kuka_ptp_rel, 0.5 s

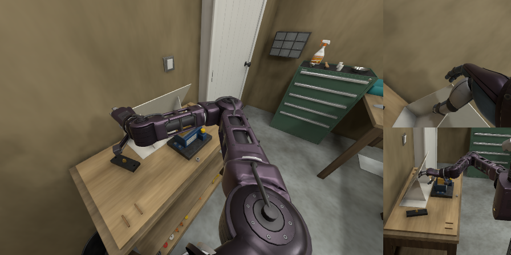R joints 88 59 -88 130 13 -76 78, 553 -186 263, 64 -14 -75, 76 5 64, 62, tips 13 2 105, 20 76 105, 5 77 105, -8 34 55, -18 33 50. Torso joints 666. Base. Head -49 39. Camera 107 -68 558, 50 -59 -63, -76 -65 0

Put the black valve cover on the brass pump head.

PTP_REL {A1 30.44, A2 -16.49, A3 -40.56, A4 -5.94, A5 9.39, A6 -1.42, A7 31.32}
GRIP(62.1)
SET_torso({t1 0.8})
